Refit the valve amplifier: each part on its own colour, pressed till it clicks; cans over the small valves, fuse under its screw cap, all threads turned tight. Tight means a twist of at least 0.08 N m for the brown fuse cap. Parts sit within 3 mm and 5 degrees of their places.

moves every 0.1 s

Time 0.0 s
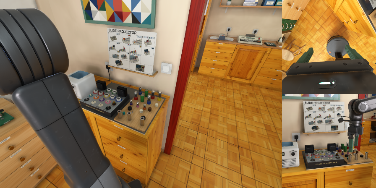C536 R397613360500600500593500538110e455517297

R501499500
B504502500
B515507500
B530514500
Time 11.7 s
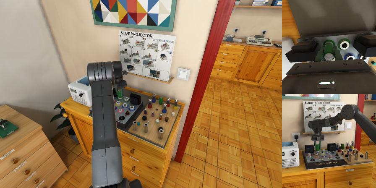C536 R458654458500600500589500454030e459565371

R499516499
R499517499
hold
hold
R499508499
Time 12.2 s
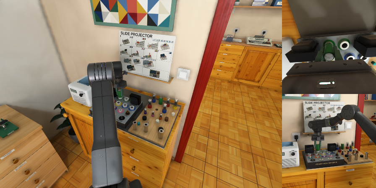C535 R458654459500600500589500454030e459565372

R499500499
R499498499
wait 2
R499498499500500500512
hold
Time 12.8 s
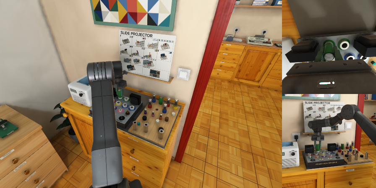C536 R458653458500600500589500454030e459564370

hold
hold
hold
hold
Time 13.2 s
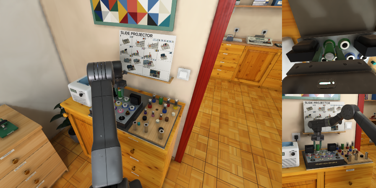C536 R458653458500600500589500454042e459564370

R500493498
R500481498
R502468499
R505459499
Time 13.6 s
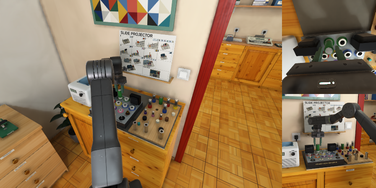C536 R459644458500600500589500454042e459562368

R517462498501500500500
R535476496502500499500
R548491496504500498500
R553501496506500497500
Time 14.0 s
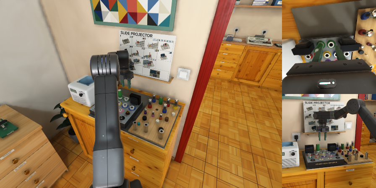C536 R475635457502600505589500454042e466555364

R554504497508500495500
R553505497510500495500
R553505497511500494500
R554504497511500494500
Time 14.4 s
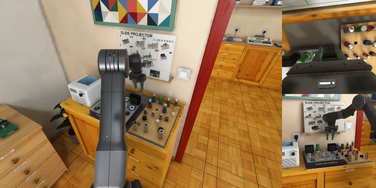C536 R498638456510598519589500454042e475549360

R553504497511500494500
R553504497510500494500
R553505496509500495500
R553505496508500496500
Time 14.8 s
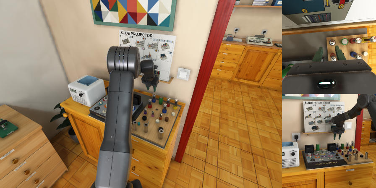C536 R522640455517593533589500454042e484546357

R549508496507500497500
R543514496504500497500
R531518497
R515521498
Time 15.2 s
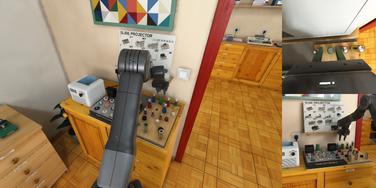C536 R538647454519591537589500454042e493548358

R504516499501500500500
R500507498
hold
hold
hold
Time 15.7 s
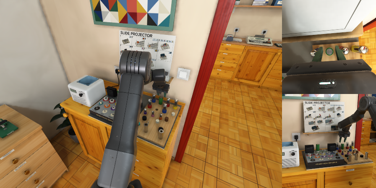C536 R538651454519591538589500454042e494550359

R500509499
R500520499
R500527500
R499527499
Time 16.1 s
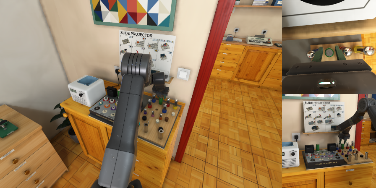C536 R539656454519591538589500454042e495554362

R499522499
R500513499
R500506498
hold
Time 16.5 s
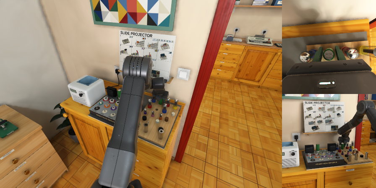C536 R539665454519591538589500454042e495557364

hold
hold
R499498499500500500460
R499498499500500500460
R499499499500500500460
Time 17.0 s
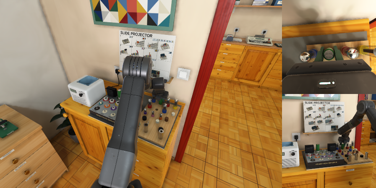C536 R539665454519591537589500454030e495557364

R500499499500500500468
hold
hold
R499494499
R499486499
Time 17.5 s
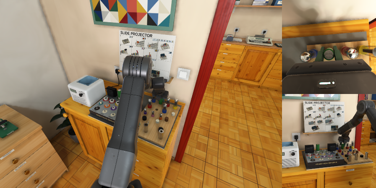C536 R538664454519591537589500454030e495557364

R499475499
R499465498
R496457499
R490452499
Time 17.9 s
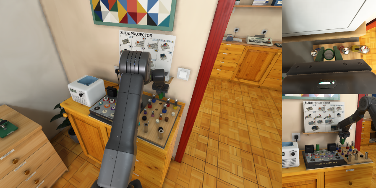C536 R537648454519591538589500454030e494550359

R482453499
R473457499
R465463499
R459469499
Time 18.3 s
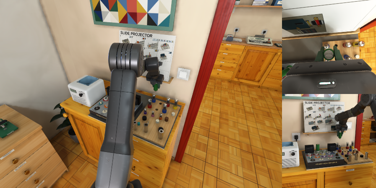C536 R527633454519591538589500454030e487542352

R455476498
R452481498
R451485499
R450489499
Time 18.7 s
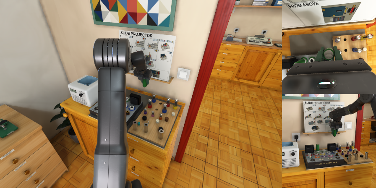C536 R504624454519591537589500454030e478537348

R449493499
R448497499
R450505499
R453516498500500500500
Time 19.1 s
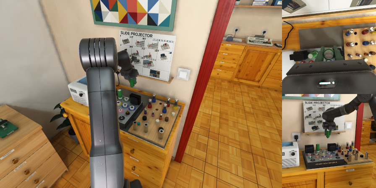C536 R485623454519591537589500454030e468537346

R462526498
R474533499
R487534499
R494528499
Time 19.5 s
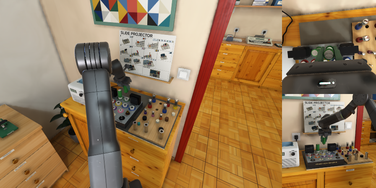C536 R473639454520591537589500454030e462541350

R498518499
hold
hold
R501499498
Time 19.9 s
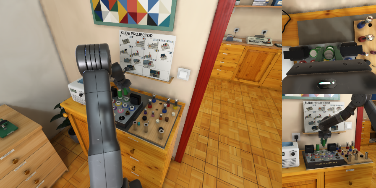C536 R472642454519591537589500454030e462543352

hold
R500502499
R500506499
R500512499
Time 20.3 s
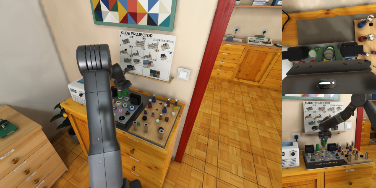C536 R473644454519591537589500454030e462543353

R500515499
R500514499
R500510499
R500507498
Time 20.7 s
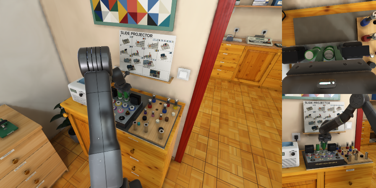C536 R473650454519591537589500454030e461546355

R500506498
R500506499
R500508499
R500510499
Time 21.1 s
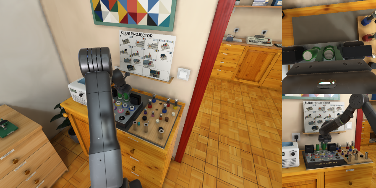C536 R473652454519591538589500454030e461546357

R500512499
R500515499
R500516499
R500516499
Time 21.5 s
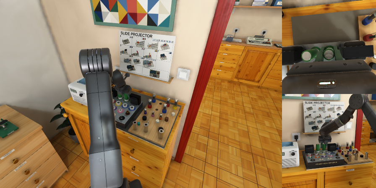C535 R473653455520590538589500454030e461547358

hold
R500517499
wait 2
R500508499
R500500499
R500498499
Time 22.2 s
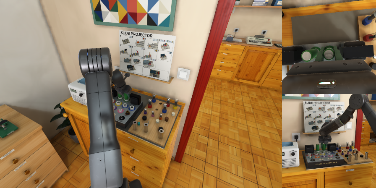C536 R473653454520590538589500454030e461547357

hold
hold
R499498499500500500510
hold
hold
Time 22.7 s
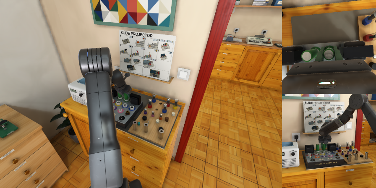C536 R473653454520591537589500454030e461547356

hold
hold
hold
R500493498
R500482499
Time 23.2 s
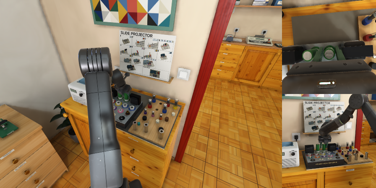C536 R473652454520591537589500454040e461546356

R501468498
R503458495
R510459486499500501500
R520471472497501502500
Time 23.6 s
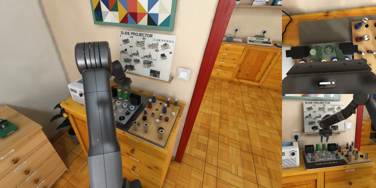C536 R475636451519591537589500454040e464539348

R527489462495501503500
R530505457492500504500
R530516456489500505500
R529519456488500506500
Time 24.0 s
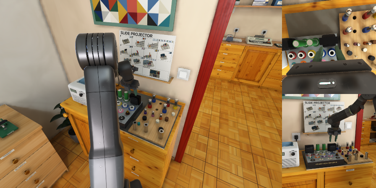C536 R487636434514595527589500454040e471532340

R529520456487500506500
R529520456487500506500
R529520457488500506500
R529521457490500505500
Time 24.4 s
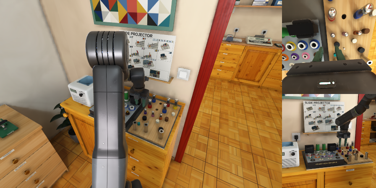C536 R499645415504600509589500454040e478531339

R527523461492500504500
R523526466495500502500
R517526475497500501500
R509524485
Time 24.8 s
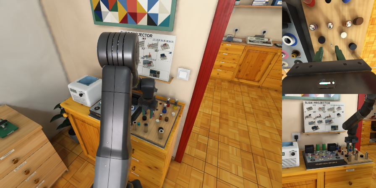C536 R509656401500600500589500454040e485532340

R503517494
R500507498
hold
hold
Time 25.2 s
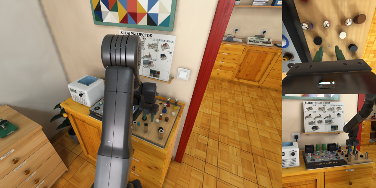C536 R510661400500600500589500454040e486534343

hold
R499499499500500500477
hold
hold
R500500499
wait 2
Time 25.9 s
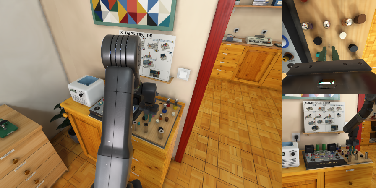C536 R510661400500600500589500454017e486534343

R500503499
R500510499
R500513499
R499511499
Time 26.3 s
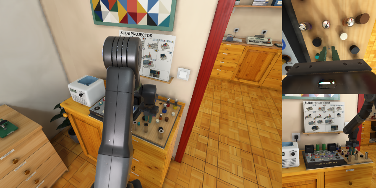C536 R511664400500600500589500454017e486536345

R499506498
R499502498
hold
R500499499
hold
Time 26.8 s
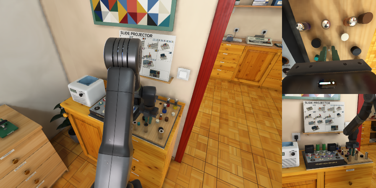C536 R511667400500600500589500454017e486537346

R500499499501500499483
hold
R499499499500500500500
hold
